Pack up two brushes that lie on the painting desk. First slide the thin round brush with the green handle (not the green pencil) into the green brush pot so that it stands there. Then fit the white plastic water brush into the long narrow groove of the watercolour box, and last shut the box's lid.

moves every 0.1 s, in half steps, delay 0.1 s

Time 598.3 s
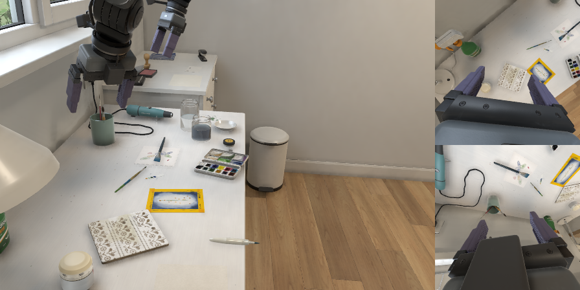C524 R457566575467591475551495414094e543503630 L443565442468591527578509562094e531491391

hold
B498499504
B493496513
B487493525
B481489538
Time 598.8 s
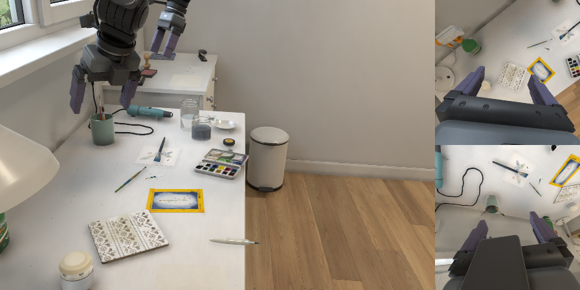C524 R457565572468591474553495415094e542503630 L447565439467591526576509565094e535491391

B475485549
B470482558
B467479565
B465477571
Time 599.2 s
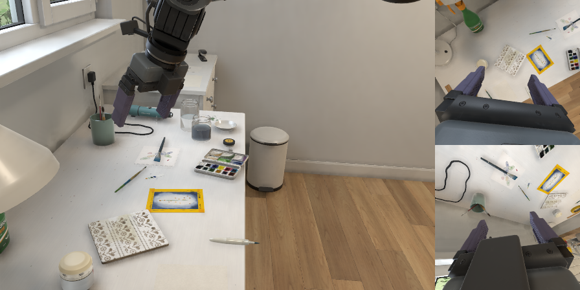C524 R461566559473591470566495425094e537503629 L472565425464591520565509576094e563491392

B463477574
B463477575
B464477573
B466478569
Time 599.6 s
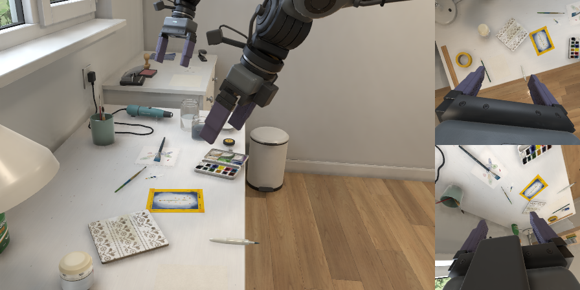C524 R471566540480591464581495442094e528503626 L511565413460591511546509588094e607491401

B468480563
B472483555
B477487545
B483490534
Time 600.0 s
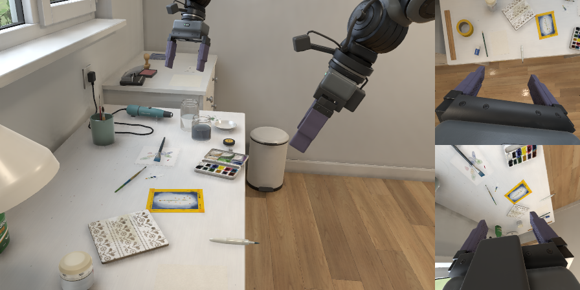C524 R481566528487591461590495457094e522503623 L545565411458591504529509595094e643491417

B489494522
B496497510
hold
hold
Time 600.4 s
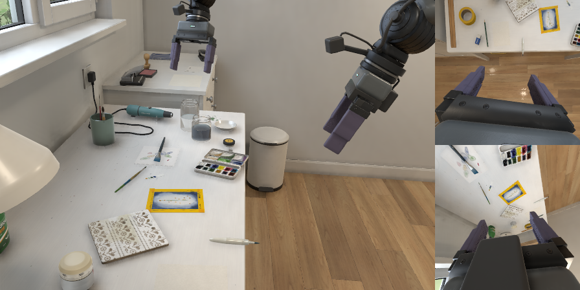C524 R485566524489591461593495463094e519503621 L555565411458591501523509597094e656491425

hold
hold
hold
R491502499498500501460
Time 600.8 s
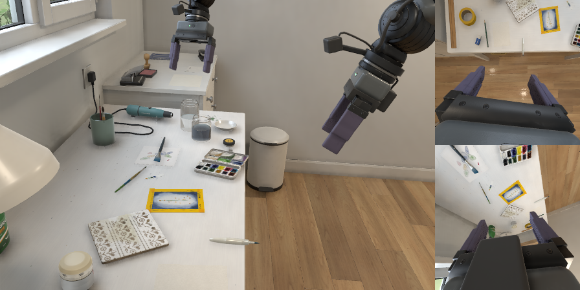C524 R484566524489591461593495462094e519503621 L554565410458591501524509597094e655491424

R482506496494500502460
R463512491487500506460
R447516488482500508460
R431520484476500510460
